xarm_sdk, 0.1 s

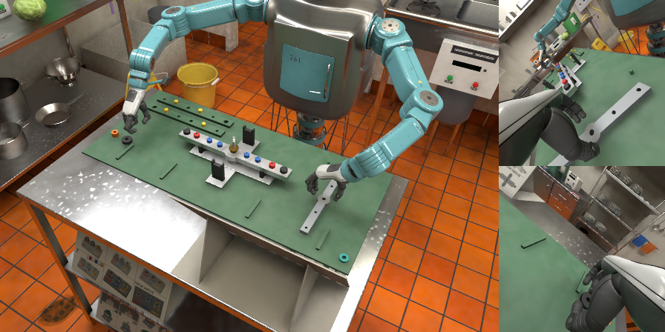R 610 -385 62, -1 10 -100, 100 1 -1, 21, tips 16 22 106, 17 72 108, 7 44 74. L 557 263 48, 0 0 -100, 2 100 0, 50, tips 15 -14 125, 21 -79 126, 4 -79 126. Base. Camera 1410 473 978, -63 -34 -70, -49 87 1
right.set_servo_cartesian([610.4, -385.0, 62.1, -179.5, -5.5, 90.4])
right.set_gripper_position(188)
right.move_thumb(16.2, 21.8, 106.1)
right.move_index(16.6, 72.2, 107.8)
right.move_middle(6.6, 43.8, 73.9)
left.set_servo_cartesian([556.5, 262.6, 47.7, -179.9, 0.1, 178.8])
left.set_gripper_position(442)
left.move_thumb(15.2, -14.0, 124.5)
left.move_index(21.0, -78.9, 125.5)
left.move_middle(4.4, -79.1, 125.6)
base.move(0.0, 0.0, 0.0)

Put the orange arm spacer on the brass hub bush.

right.set_servo_cartesian([625.7, -442.3, 51.2, -179.9, -6.5, 90.4])
right.set_gripper_position(191)
right.move_index(16.8, 72.7, 107.6)
right.move_middle(6.6, 43.8, 74.1)
left.set_servo_cartesian([556.6, 262.7, 47.6, -179.9, 0.1, 178.8])
left.set_gripper_position(445)
left.move_thumb(15.3, -13.6, 124.5)
left.move_index(21.7, -79.0, 125.5)
left.move_middle(4.4, -78.9, 125.6)
base.move(0.0, 0.1, 0.0)
